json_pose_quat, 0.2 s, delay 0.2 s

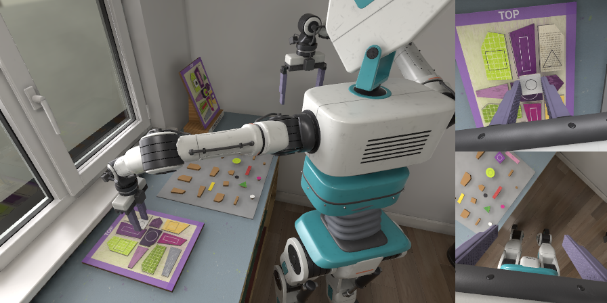R 370 40 1151, 0 0 -100, 0 -100 0, 128. L 186 693 832, 0 -1 -100, 89 -45 1, 39. Base. Camera -491 485 1590, 80 -14 -59, -21 -98 -4
{"right": {"position": [0.370, 0.040, 1.151], "rotation": [0.001, -1.000, 0.001, -0.001], "gripper": 0.128}, "left": {"position": [0.186, 0.693, 0.832], "rotation": [0.004, 0.850, 0.526, 0.000], "gripper": 0.039}, "base": [0.000, 0.000, 0.000]}

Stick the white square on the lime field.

{"left": {"position": [0.150, 0.760, 0.809], "rotation": [0.003, 0.860, 0.510, 0.001], "gripper": 0.035}}
